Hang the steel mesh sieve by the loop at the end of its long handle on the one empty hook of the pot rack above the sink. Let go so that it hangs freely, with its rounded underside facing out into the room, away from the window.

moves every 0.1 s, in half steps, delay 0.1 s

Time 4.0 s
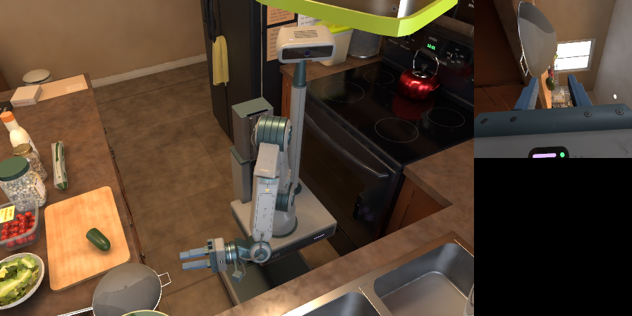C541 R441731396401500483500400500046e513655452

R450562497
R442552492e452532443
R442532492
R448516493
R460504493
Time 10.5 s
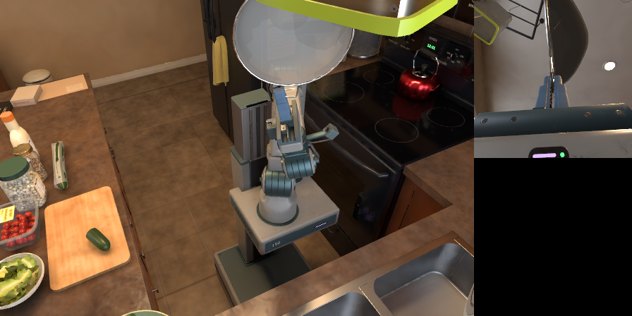C541 R510589399475404486504485599003e525634494

hold
hold
R513500489500504500500
R530502476500508498500
R547506457500510498500
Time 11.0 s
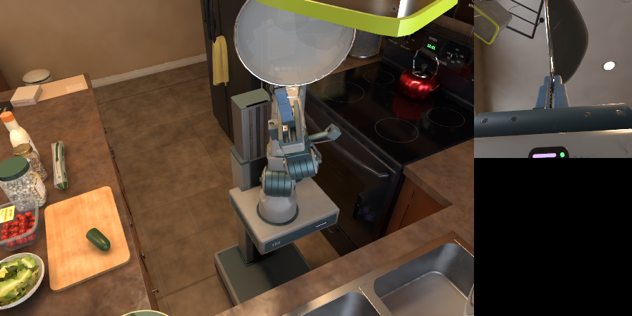C541 R511589398474404487506485599003e525634494

R558506446502512498500
R566504434502516500500
R569502426502518498500
R564496416504516498500
R554486411508514499500
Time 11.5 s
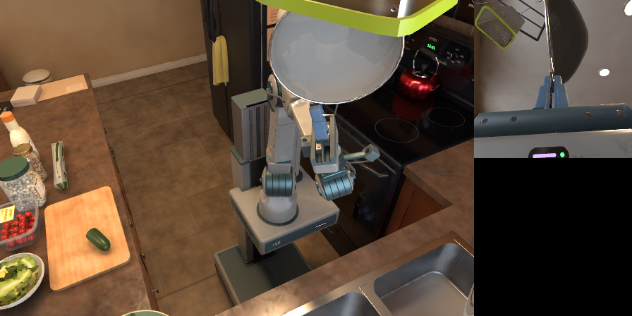C541 R527590382471405489519484597003e524632476

R534470408510510497500
R514456409512508497500
R495446422512504497500
R486442439512500499500
R486438463
